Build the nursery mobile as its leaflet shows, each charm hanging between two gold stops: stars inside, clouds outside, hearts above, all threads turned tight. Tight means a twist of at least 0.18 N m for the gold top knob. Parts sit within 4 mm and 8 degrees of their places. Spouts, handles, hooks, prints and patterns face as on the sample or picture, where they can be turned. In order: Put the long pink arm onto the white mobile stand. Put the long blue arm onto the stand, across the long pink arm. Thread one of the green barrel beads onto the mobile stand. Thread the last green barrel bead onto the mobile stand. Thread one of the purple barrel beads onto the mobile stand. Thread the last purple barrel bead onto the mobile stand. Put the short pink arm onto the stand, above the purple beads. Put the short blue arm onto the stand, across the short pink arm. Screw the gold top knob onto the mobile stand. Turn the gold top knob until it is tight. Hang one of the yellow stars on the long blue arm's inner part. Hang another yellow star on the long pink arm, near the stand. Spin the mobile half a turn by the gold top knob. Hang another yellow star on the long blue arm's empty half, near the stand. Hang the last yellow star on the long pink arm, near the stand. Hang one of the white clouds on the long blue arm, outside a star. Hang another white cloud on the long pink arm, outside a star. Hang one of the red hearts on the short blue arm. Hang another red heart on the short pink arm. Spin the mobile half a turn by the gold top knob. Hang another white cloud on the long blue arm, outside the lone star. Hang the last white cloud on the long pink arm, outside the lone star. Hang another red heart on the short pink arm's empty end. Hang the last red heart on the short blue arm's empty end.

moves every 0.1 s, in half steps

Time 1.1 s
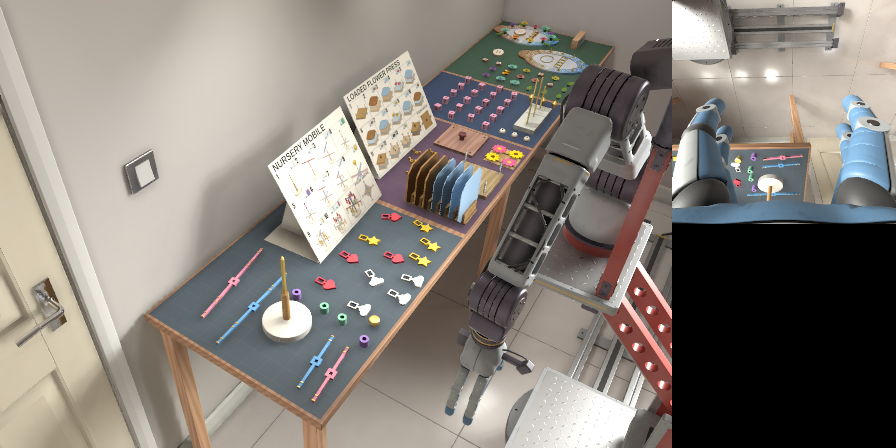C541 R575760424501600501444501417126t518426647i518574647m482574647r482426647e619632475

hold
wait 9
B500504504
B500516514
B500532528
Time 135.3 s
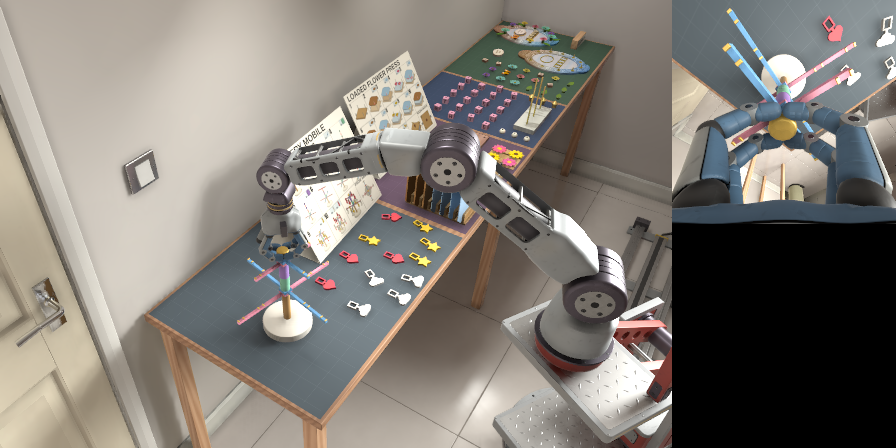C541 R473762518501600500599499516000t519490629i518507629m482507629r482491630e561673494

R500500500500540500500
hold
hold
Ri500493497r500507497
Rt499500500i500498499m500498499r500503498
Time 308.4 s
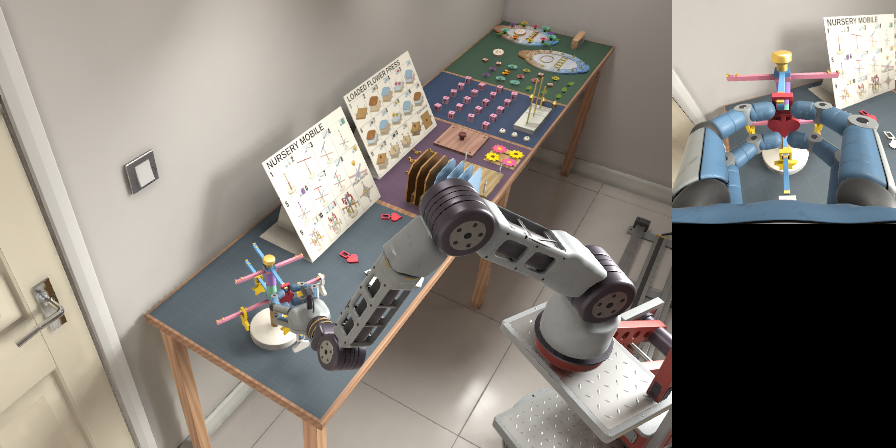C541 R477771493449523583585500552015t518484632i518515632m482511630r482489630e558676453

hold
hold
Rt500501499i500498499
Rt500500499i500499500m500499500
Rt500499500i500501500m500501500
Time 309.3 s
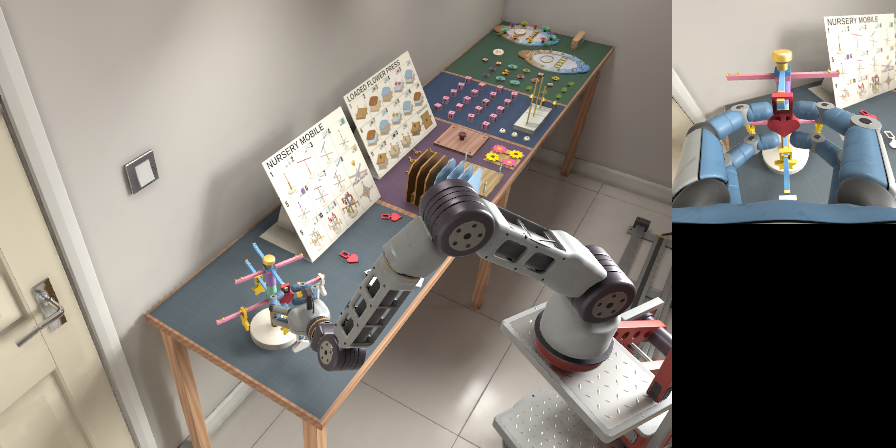C541 R477771493449523583585500552021t518481631i518518631m482515630r482485630e558676453

Rr500491501
Rt500498500
hold
hold
hold
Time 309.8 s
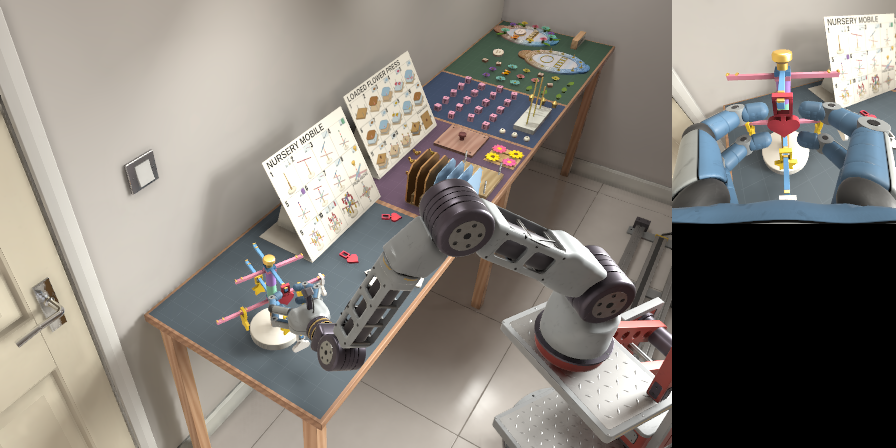C541 R477771493449523583585500552029t518477631i518523631m482522630r482478631e558676453

R505498490
R515496471
R506486453498492502500
R479472448492482505500
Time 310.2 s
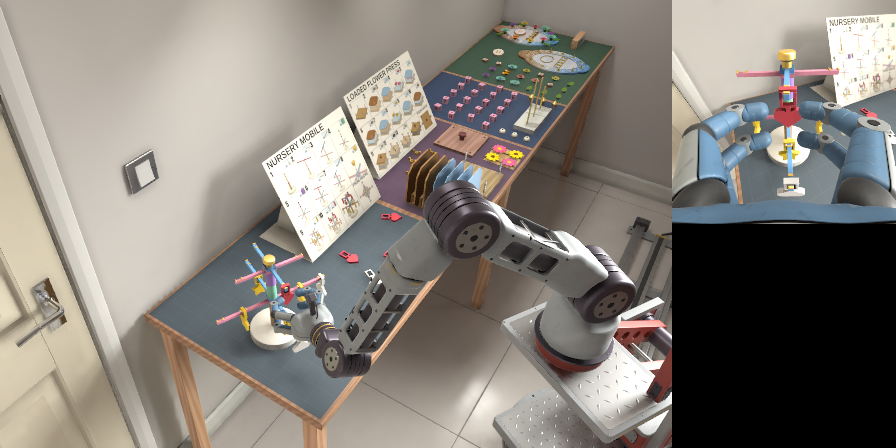C541 R478770486446523581583501555029t518477631i518523631m482522630r482478631e560675450

R442458457487468507500
R407448470483456508500
R388440482482448506500
R384430486482444504500
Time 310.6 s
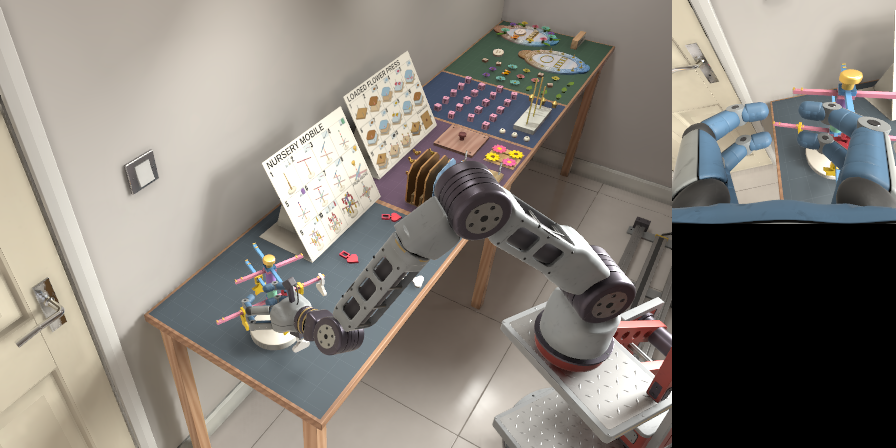C541 R458759479424529558563512577029t518477631i518523631m482522630r482478631e564668455

R394430505478442496500
R407434534471446485500
R434444566466456477500
R463456586461470471500
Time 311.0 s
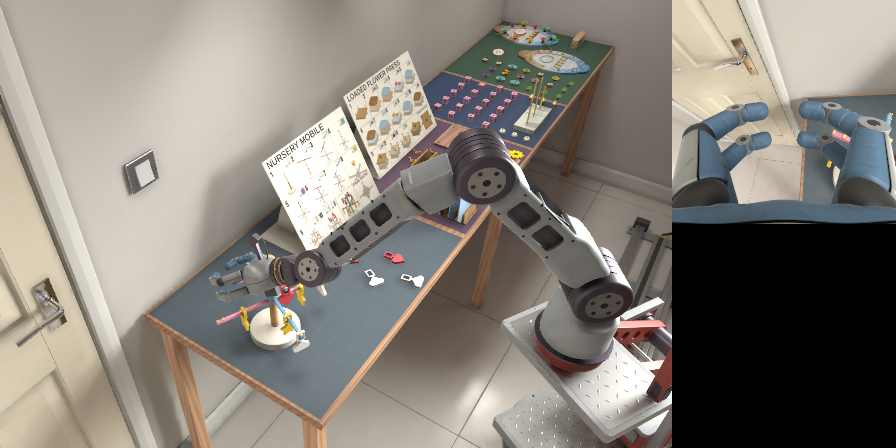C541 R442749484414543527539523589029t518477631i518523631m482522630r482478631e569661470

R492466595461482469500
R509468596461490471500
R525472600461494469500
R540478615459494466500
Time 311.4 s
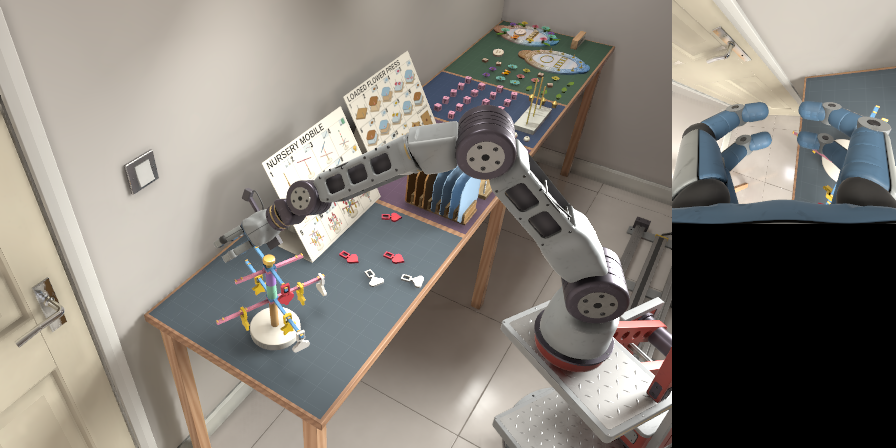C541 R444742505426567503539540583029t518477631i518523631m482522630r482478631e574658485

R557496623462496461500
R565520623468496461500
R568546614478496460500
R568566610486496461500
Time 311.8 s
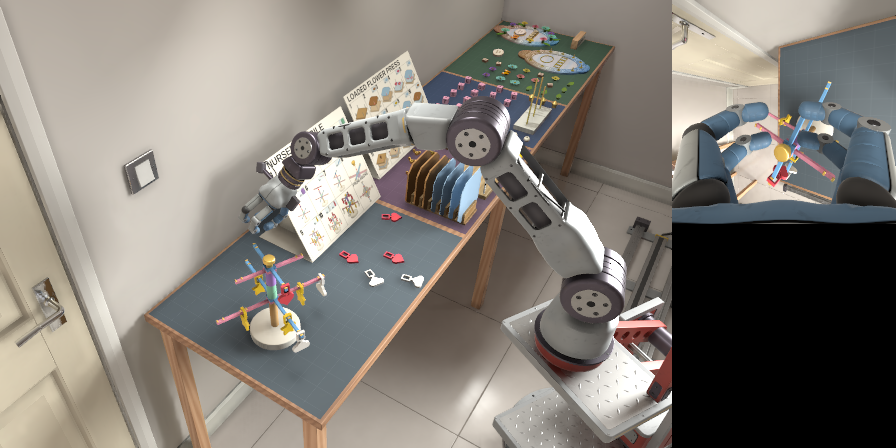C541 R458748529446583486549544576029t518477631i518523631m482522630r482478631e574661501

R567578602493496463500
R567588594495496464500
R564594589497498466500
R564600585501498468500
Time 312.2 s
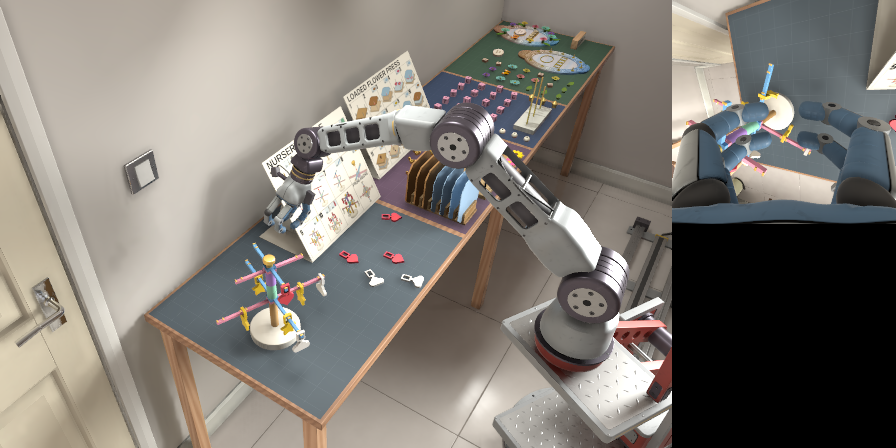C541 R470763546465592482556535575029t518477631i518523631m482522630r482478631e570672514

R565602581503498470500
R567602576503498470500
R571602572501498470500
R577602571501496470500
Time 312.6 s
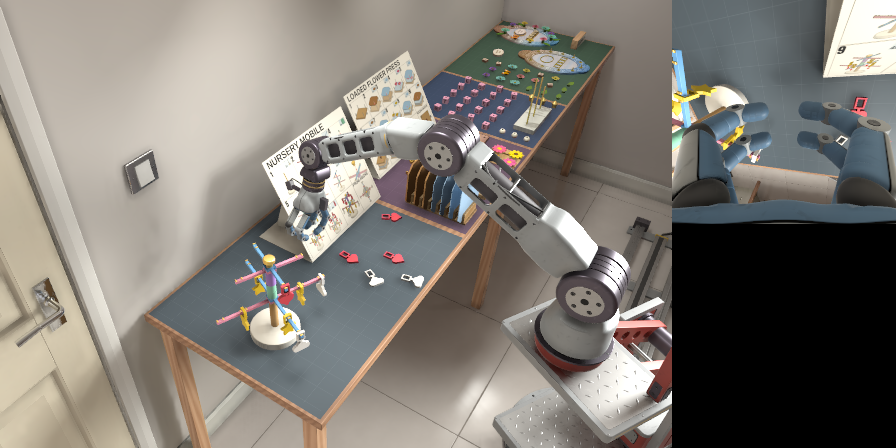C541 R486787563489598483561520577029t518477631i518523631m482522630r482478631e566685524

R580600569503496470500
R582596567503498470500
R582590561501498472500
R579580553500498474500
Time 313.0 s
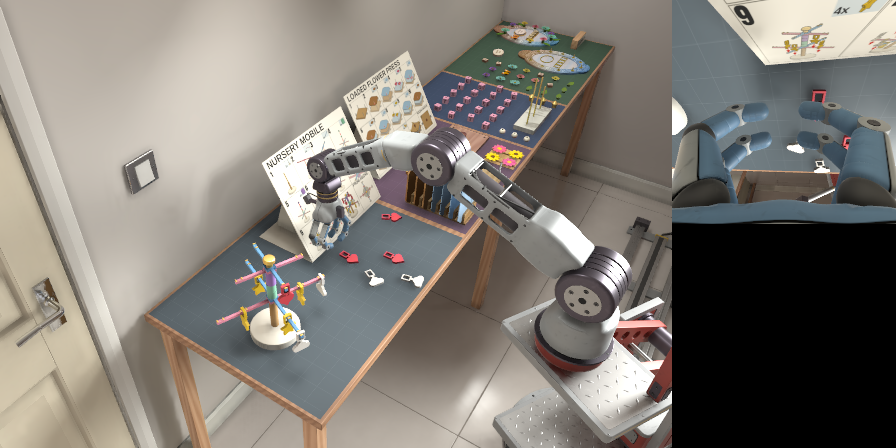C541 R504806577509598484562507578029t518477631i518523631m482522630r482478631e564698534

R568564542500500478500
R553548531500500482500
R534530521501500488500
R515514509
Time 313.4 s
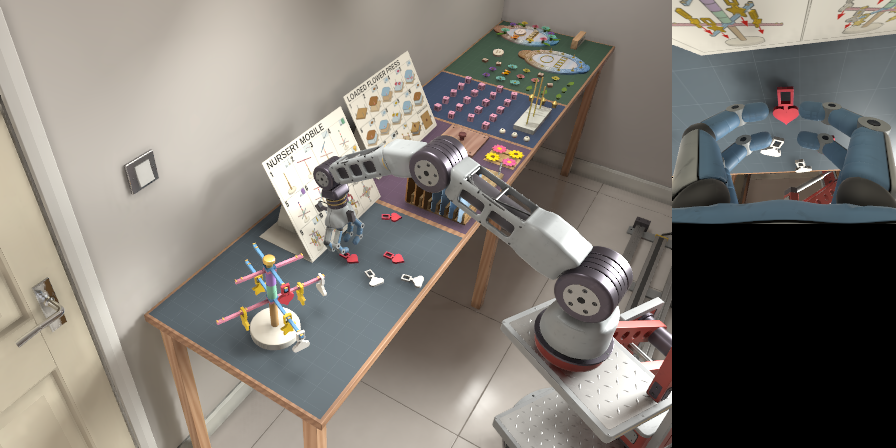C541 R514814583520597484562500578029t518477631i518523631m482522630r482478631e565707539

hold
hold
R500500500
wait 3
R504518498
R509536493502498500500
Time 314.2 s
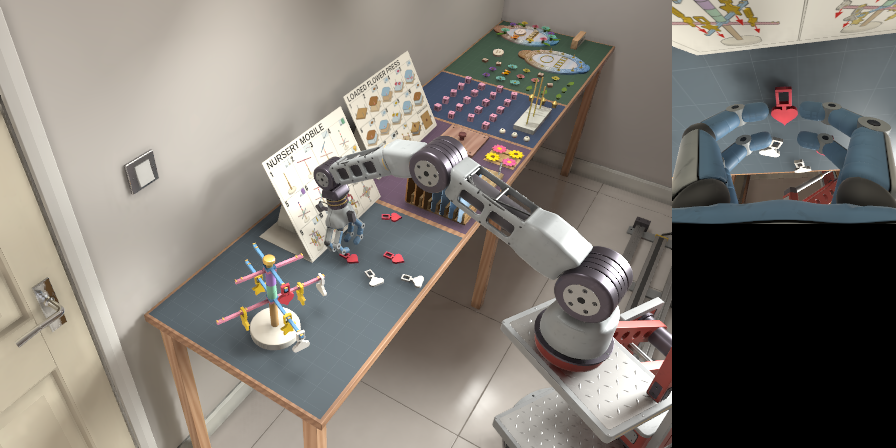C541 R514814583520597484562500578029t518477631i518523631m482522630r482478631e565707539

R511546493
R509538493
R504524498
R502510498
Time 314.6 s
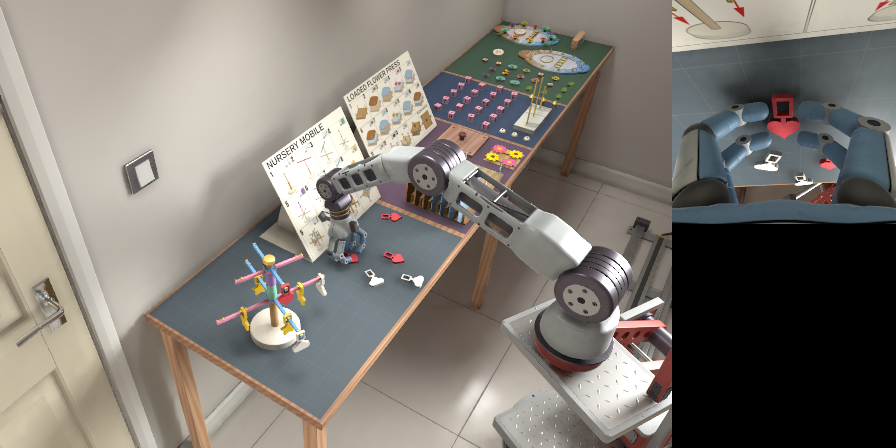C541 R516823581520597485562499579029t518477631i518523631m482522630r482478631e564710539

hold
hold
hold
Rt500505500i500496500m500497500r500504500
Rt500506500i500495500m500495500r500505500
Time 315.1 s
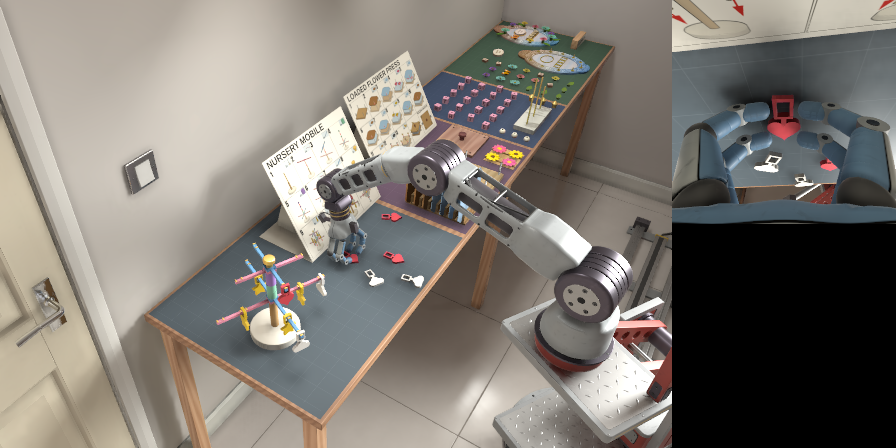C541 R516823581520597485562499579027t518479631i518522631m482522630r482478631e564710539

Ri500495500r500505500
Rt500503500i500495500m500495501r500505500
Rt500502500i500495500m500495500r500505500
Rt500499500i500498500
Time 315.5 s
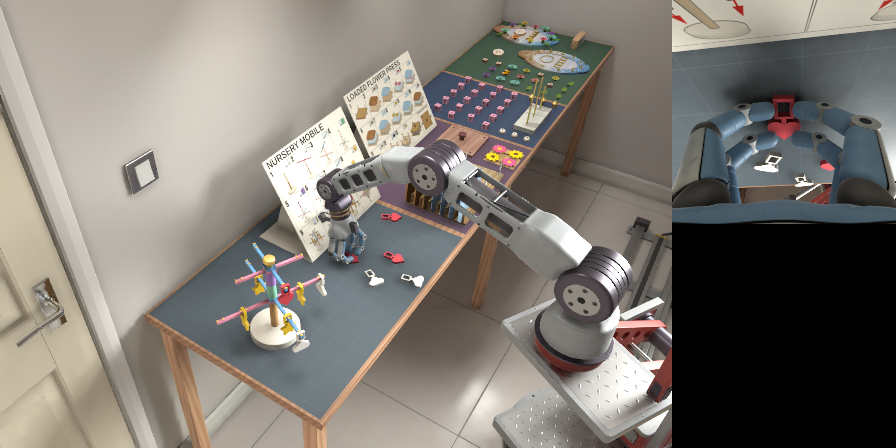C541 R516823581520597485562499579017t518484631i518516631m482515631r482485631e564710539

Rt500500498i500497498m500498498r500502498
Rt500501498i500495497m500497498r500503498
R498488502498500500500t500502498
R492466505498498502500t500504499i500495499m500497499r500504499
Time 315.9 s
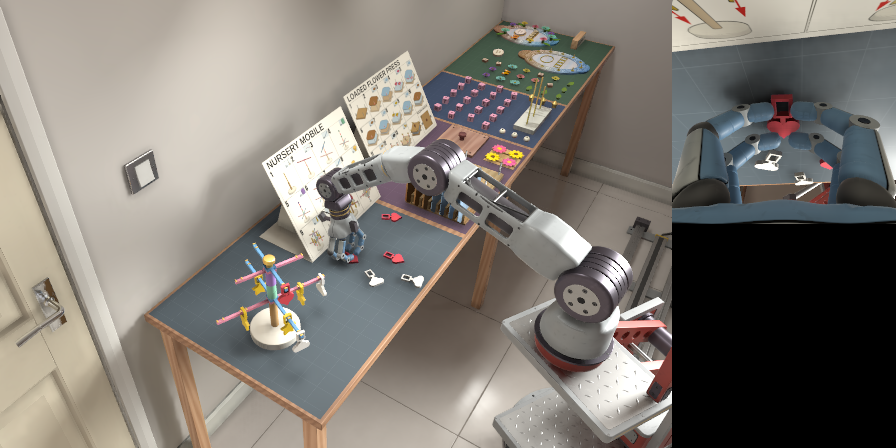C541 R516822581520597485561500579015t518483630i518515630m482512629r482488629e564710539

R488456499491488515500m500497499
R485462485481474534500
R487472471472464549500t500504499i500494498m500498500r500502500
R486472455471458559500i500494497
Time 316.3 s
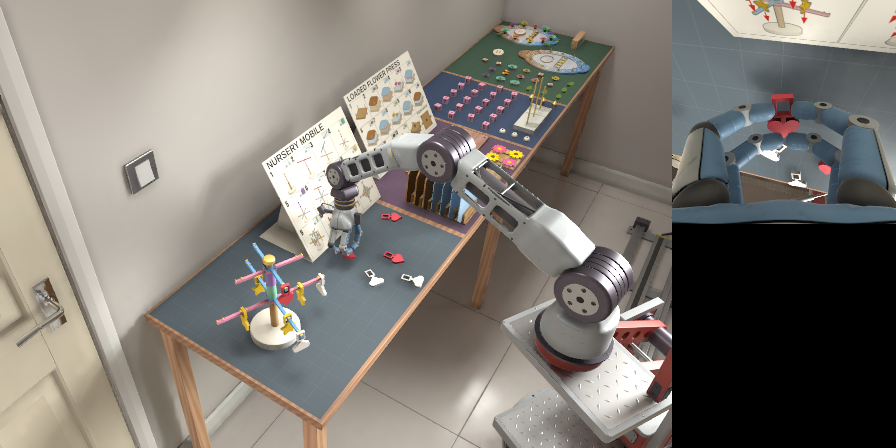C541 R512814577500596473543525587015t518484631i518515631m482509628r482491628e569701541

R485462439474456565500
R483450423474458567500
R480436413476460568500
R478426410480464572500t500503498m500501500r500499500
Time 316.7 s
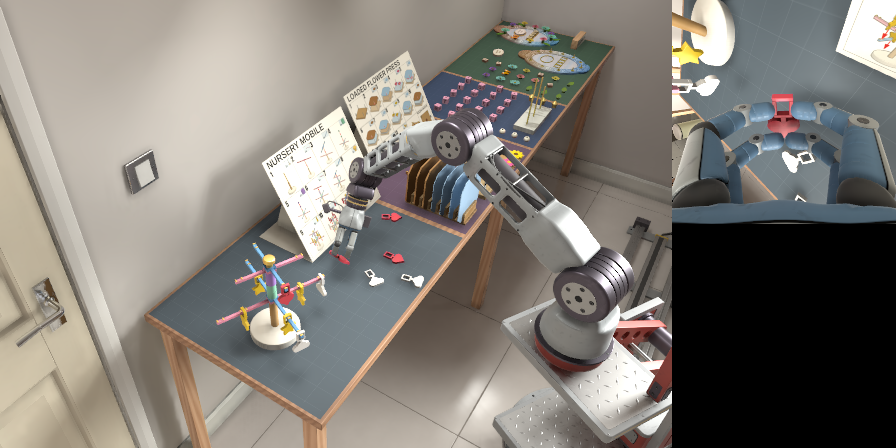C541 R508805564472585455505548588015t518484631i518515631m482509628r482492628e576689541

R476416410487468575500i500495497
R474414414493474579500t500503499i500495498r500498501
R473414420501480580500
R473418424507486580500t500504498r500501500
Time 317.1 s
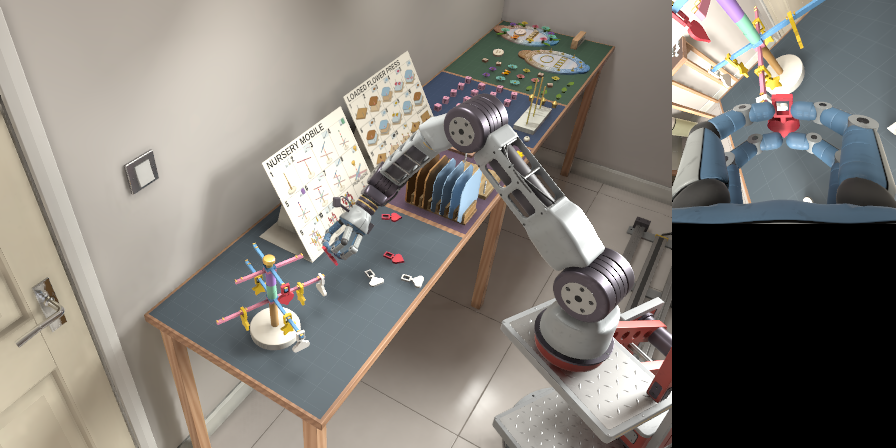C541 R502788546443559444463543583015t518484631i518515631m482510628r482490629e581678537

R475426428513492575500r500501499
R478442434516498569500t500503498
R477454442517500559500r500499500
R471468450516502545500
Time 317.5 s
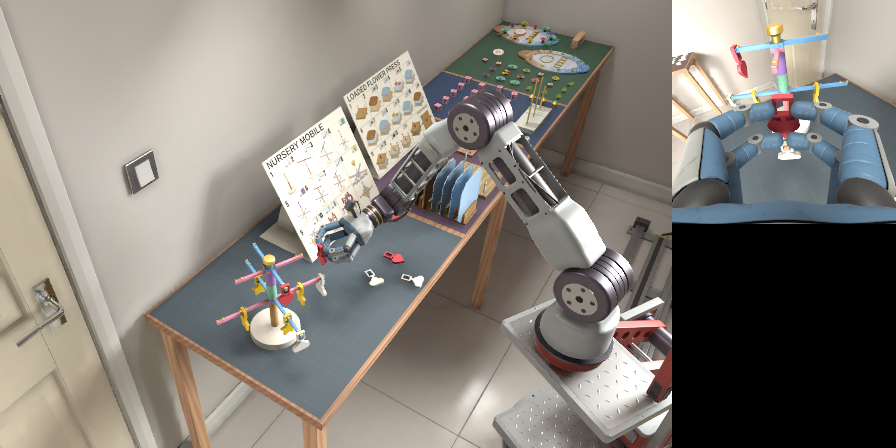C541 R496773532421530447447509584015t518484631i518515631m482510628r482491628e582673531

R471478462511502529500
R471492470505502516500i500495497
R476498484t500504498i500494497r500501500
R487500491m500499500
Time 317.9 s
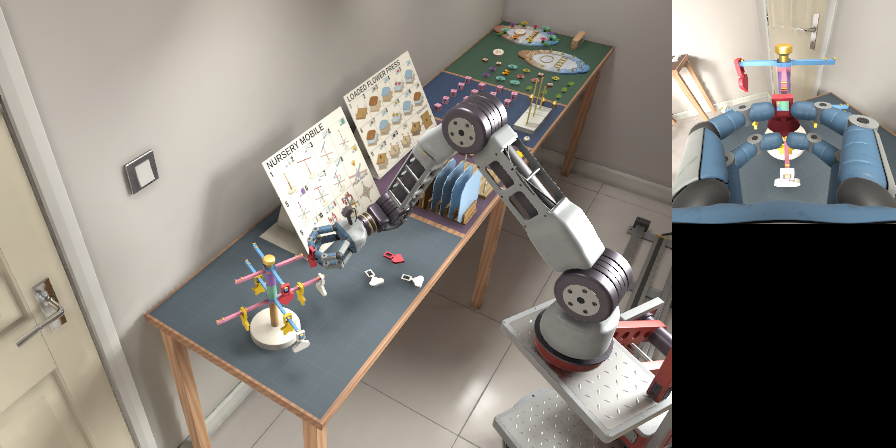C541 R491771526417524449448500585015t518484631i518515631m482510628r482491629e578673528

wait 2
Rt500503498
Ri500495497m500501500r500499500
Ri500495498
Ri500496498m500502501
Rm500501500
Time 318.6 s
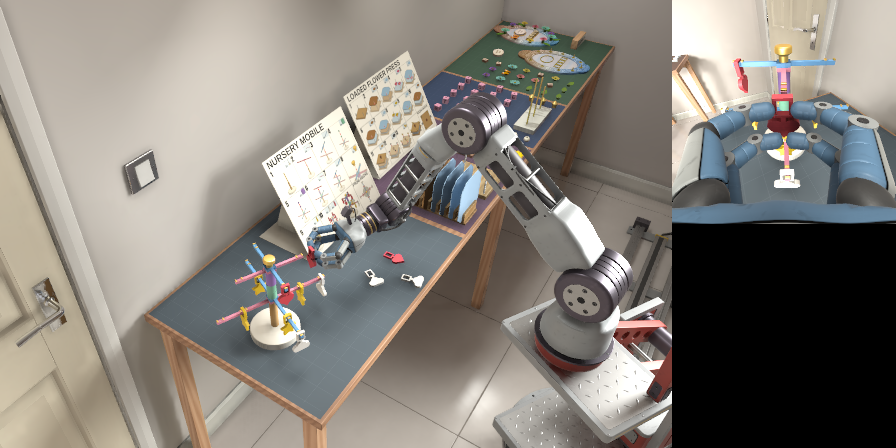C541 R491771526417524449448501585015t518484631i518515631m482510629r482491629e578673528

Rt500504498i500494497m500499500r500501500
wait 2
R492500497500502498500
R481498492502502496500t500503498
R471498485i500495497m500501500r500499500
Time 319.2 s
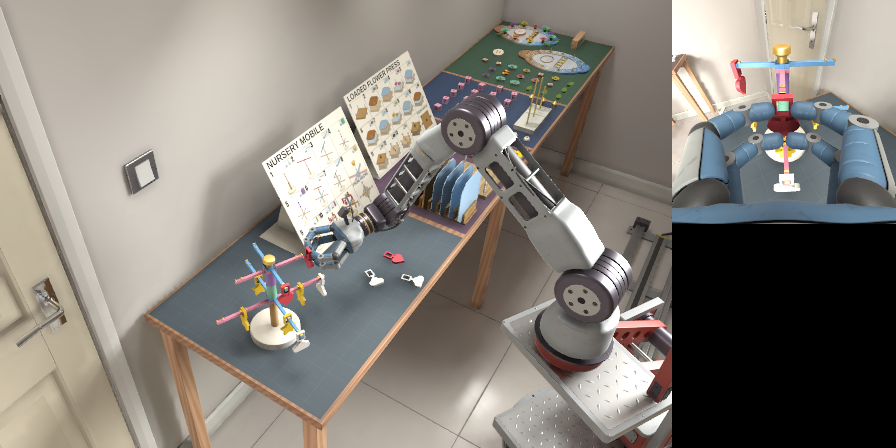C541 R489771526417525450449501586015t518484631i518515631m482509628r482491629e578673527

R468500481
R472502482t500503499
R481500490
R490504497t500504498i500494497m500499500r500501500
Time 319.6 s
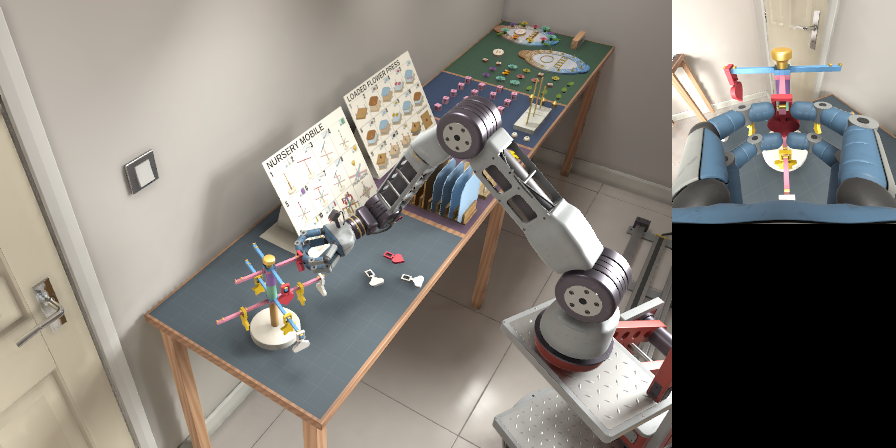C541 R483771523417526450448501586015t518483631i518514631m482510629r482491629e575674524

R498508500
R500510500
R500508500
Ri500495498
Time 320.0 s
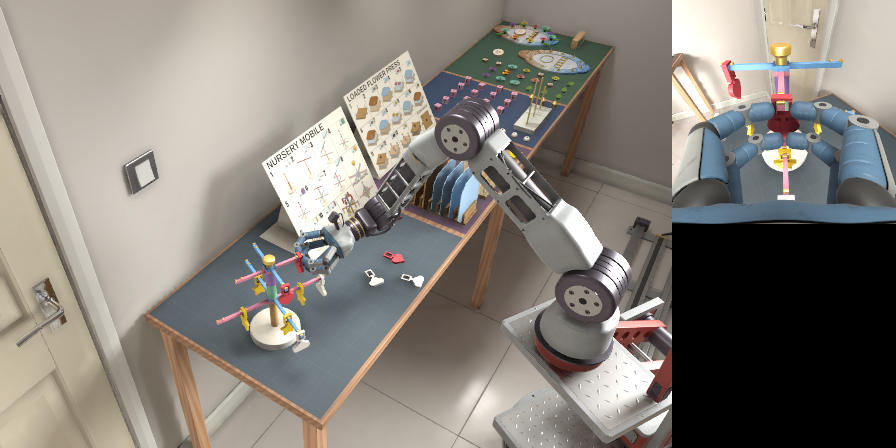C541 R483773523417526450448501586015t518483631i518514631m482509628r482492629e574675524

Rt500503498m500501500r500499500
Ri500496498
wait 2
Rt500502499i500498499
Rt500500501i500499500
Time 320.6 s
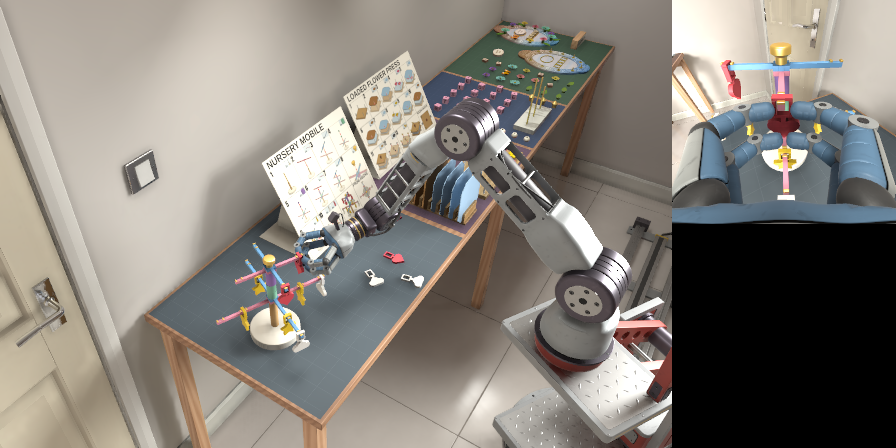C541 R483773523417526450449501586015t518484631i518515631m482510629r482491629e574675525

Rt500499500i500501500
Rm500501500r500499500
Rt500498499i500502500m500502500r500498500
Rt500496500i500505500m500508501r500492501
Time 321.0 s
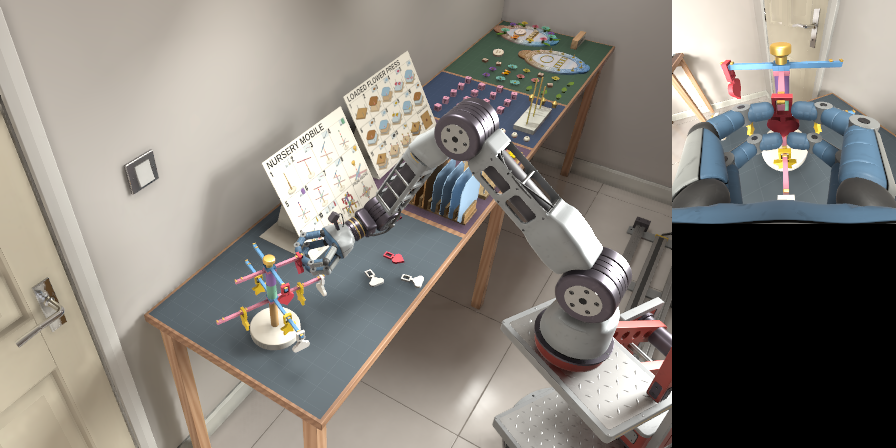C541 R483773523417526450449501586017t518482631i518515631m482511629r482490629e574675525

Rt500494500i500508500m500511502r500488502
Rt500496500i500506500
Rm500506501
hold
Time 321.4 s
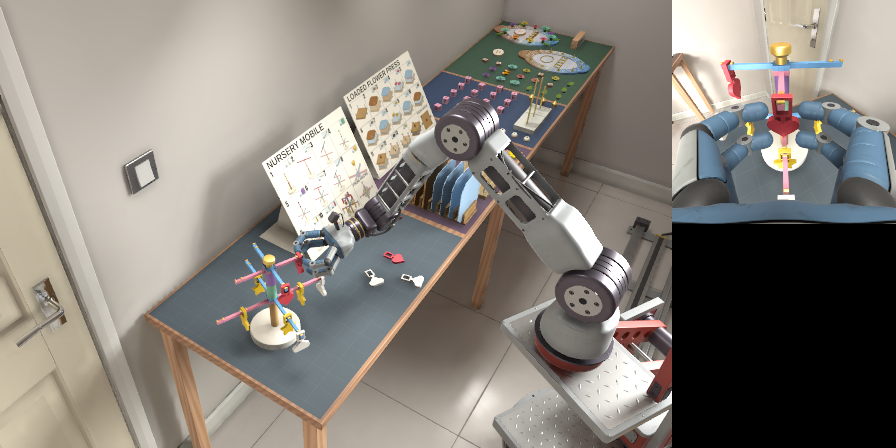C541 R483773523417526450449501586029t518477631i518522631m482521630r482479630e574675525

hold
Rr500499500
R511498507
R532494517
R544482522506490501500
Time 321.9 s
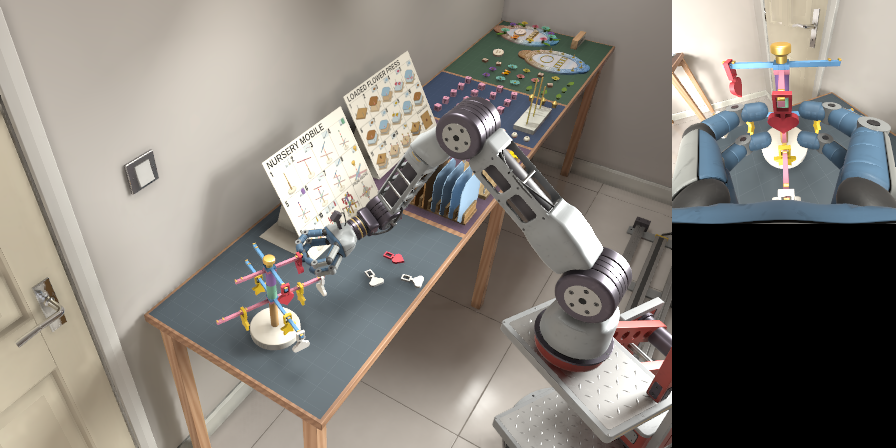C541 R485773523417526450449501586029t518477631i518523631m482522630r482478630e576674526

R542462516519472506500
R527450506533456509500
R512450497545444510500
R497456488553436509500
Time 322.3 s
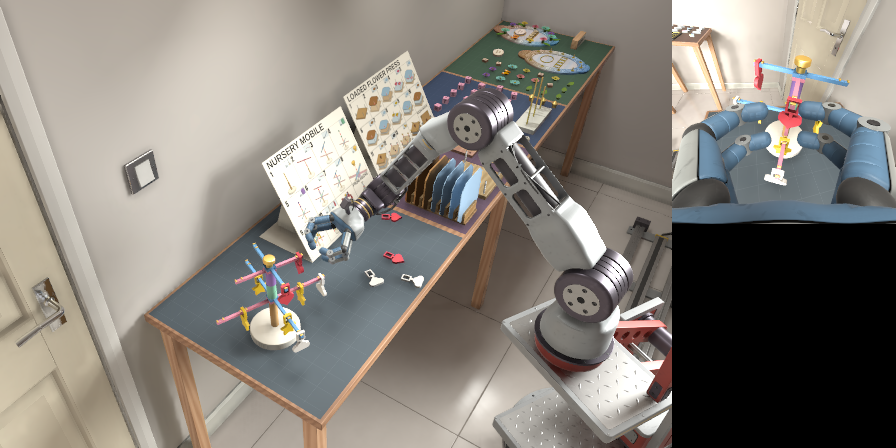C541 R492765526428531438432486572029t518477631i518523631m482522630r482477631e581669526

R486462481555434509500
R476470474555434507500
R467474469553436507500
R457474466555436505500
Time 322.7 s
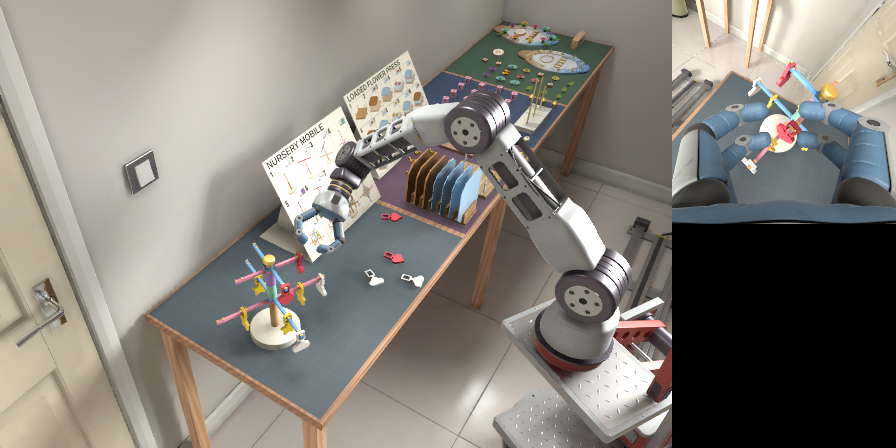C541 R489758520461557428410460518029t518477631i518523631m482522630r482477631e577668520

R449474464557438505500
R442474463559440505500
R441476465561442505500
R439480467562444502500
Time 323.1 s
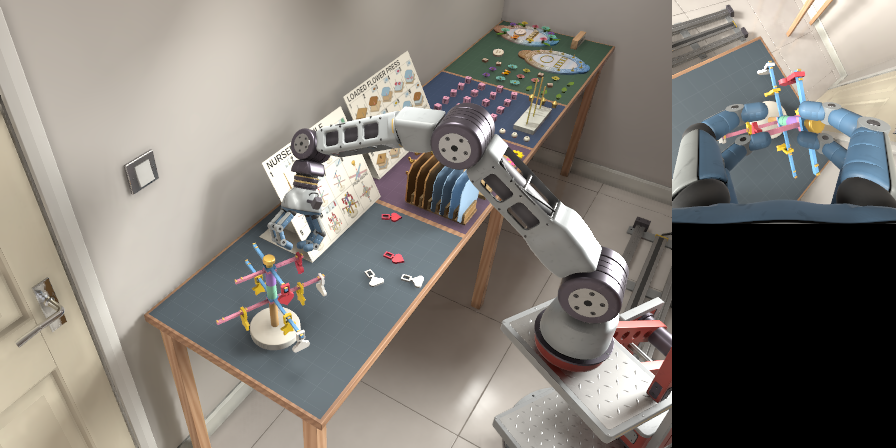C541 R479754514486582445416461462029t518477631i518523631m482522630r482477631e568671509

R442488475564448502500
R448502483564454498500
R457512488558462497500
R465518493548470496500
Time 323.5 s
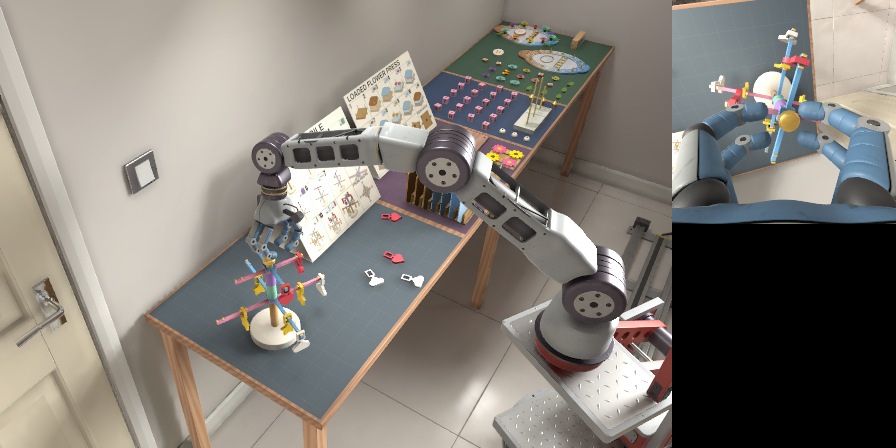C541 R469753511498597478433482428029t518477631i518523631m482522630r482477631e559676497

R476512496536478499500
R486506497522486500500
R494502499
hold
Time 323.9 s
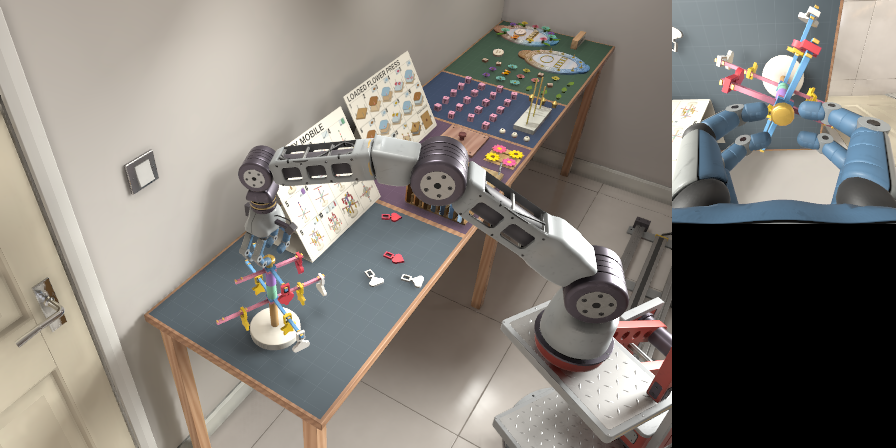C541 R465756511501600499444500417029t518477631i518523631m482522630r482477631e556679491

R500500502
hold
hold
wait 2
R500518500502500500500
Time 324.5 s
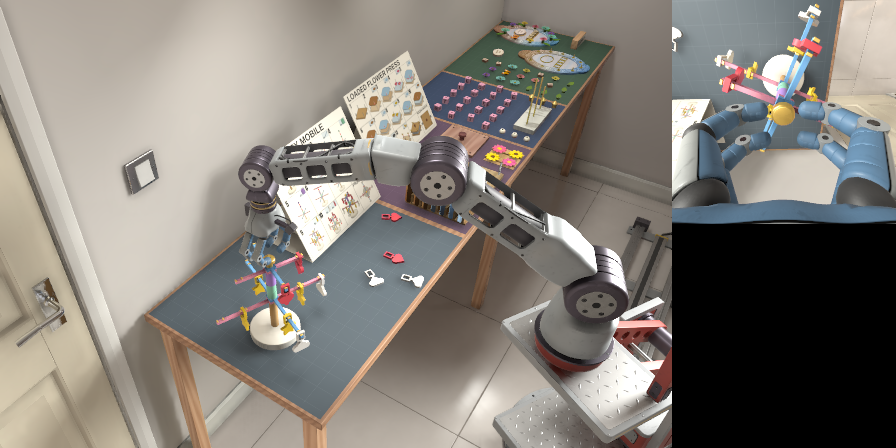C541 R465756511501600499444500417029t518477631i518523631m482522630r482477631e556679492

R500536502
R500548502
R502540502
R502526500
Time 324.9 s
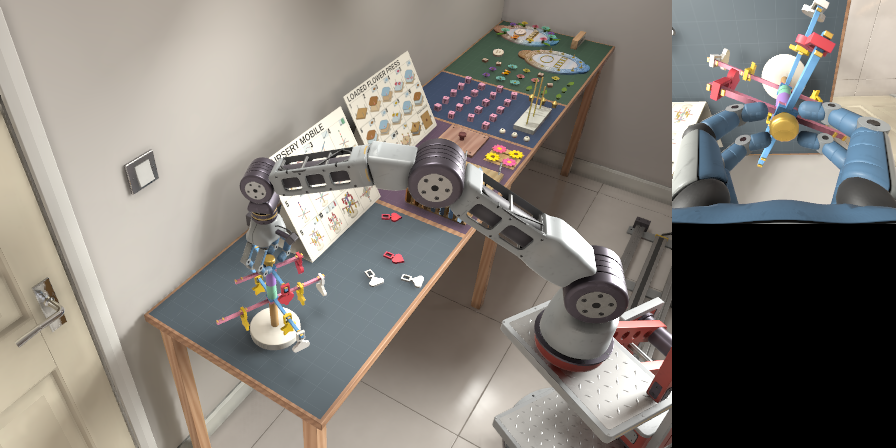C541 R465763511501600500444501417029t518477631i518523631m482522630r482477631e555680492

hold
hold
hold
Rt500504500i500496500m500497500r500503500
Rt500506500i500495500m500495500r500505500
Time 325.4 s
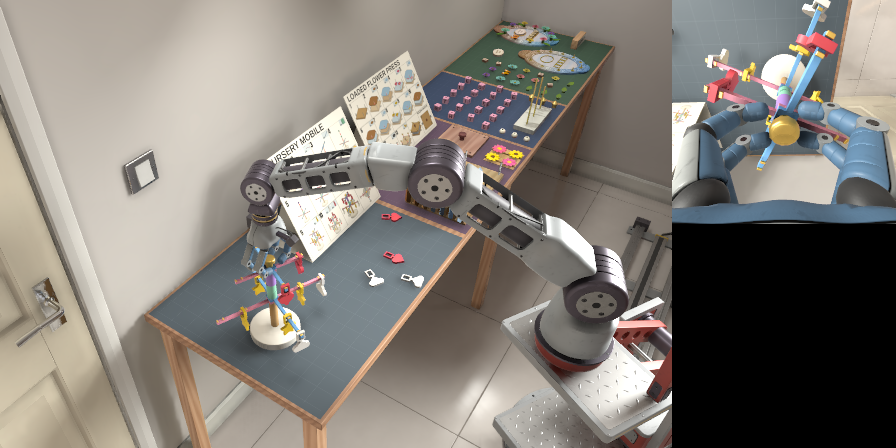C541 R465764511501600500444501417028t518478631i518522631m482522630r482478630e555680492

Ri500495500
Rt500503500i500495500m500495500r500505500
Rt500502500i500495500m500495500r500505500
Rt500502500i500495500m500495500r500505500
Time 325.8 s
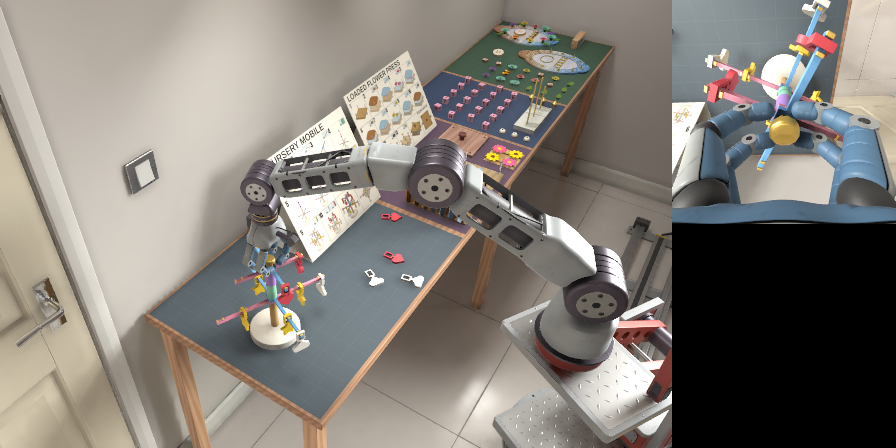C541 R465764511501600500444501417015t518484631i518515631m482515630r482485631e555680492

Rt500503500i500495500m500495500r500505500
Rt500504500i500495500m500495500r500505500
Rt500504500i500495500m500495500r500505500
Rt500504500i500495500m500495500r500505500
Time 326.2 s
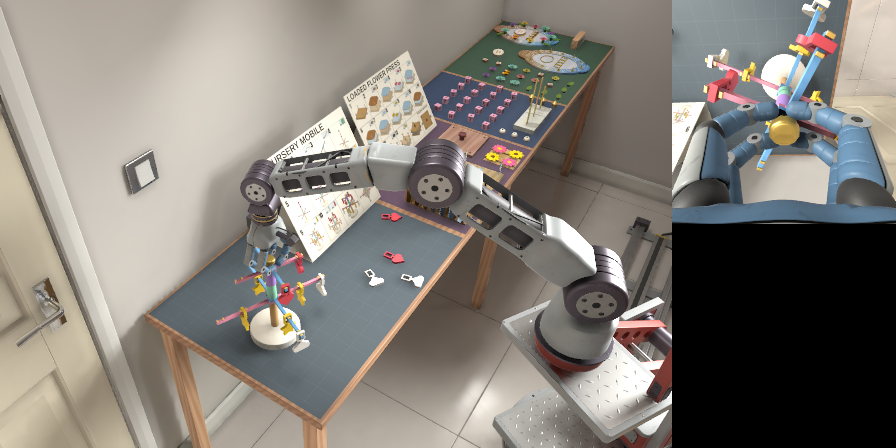C541 R465764511501600500444501417005t518488631i518510631m482510631r482490631e555680492

Rt500504500i500494500m500495500r500505500
Rt500505500m500495500r500505500
Rt500505499
Rt500505499i500498499
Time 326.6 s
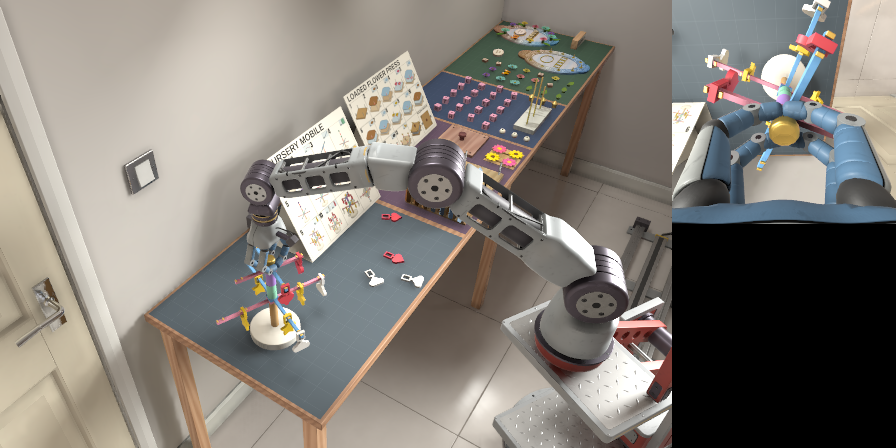C541 R465765511501600500444501417000t518492631i518506632m482506632r482494632e555680492

Rt500505496i500491494m500491494r500509494
Rt500508494i500486491m500486491r500513491
R500498500i500486491r500513491
R500492500t500507495i500487491m500485491r500514491
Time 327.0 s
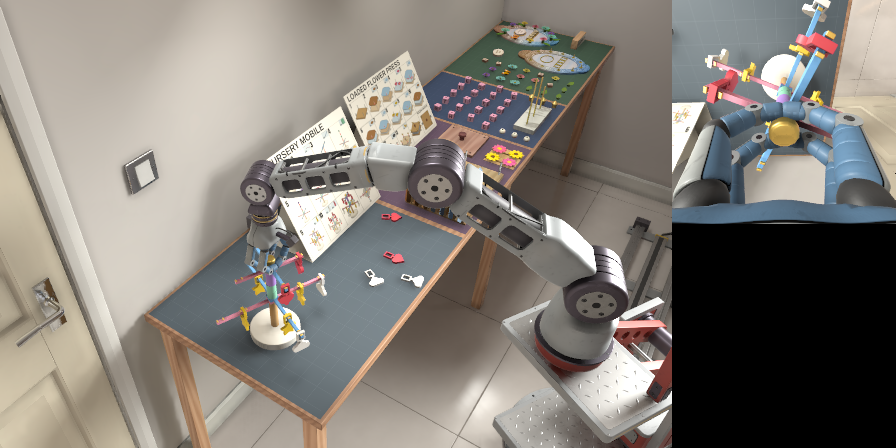C541 R465765511501600500444501417000t518495630i518504631m482505631r482495631e555680492

R498486500t500509494i500485489m500483489r500517489
R498484500t500510492i500481486m500481486r500519487
R500482500500504500500t500512491i500479484m500479484r500521485
R502482500500512500500t500514489i500477481m500477481r500523482
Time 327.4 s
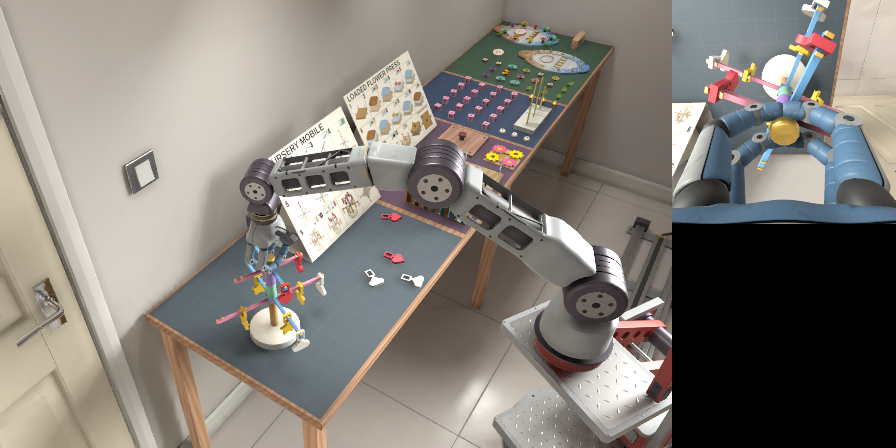C541 R465764511501600500444501417000t518494630i518504631m482505631r482495631e555680492

R500484502500524500500t500515488i500475479m500475479r500524480
R500490502500536500500
R502484502500548500500
R504484502500558500500r500525480
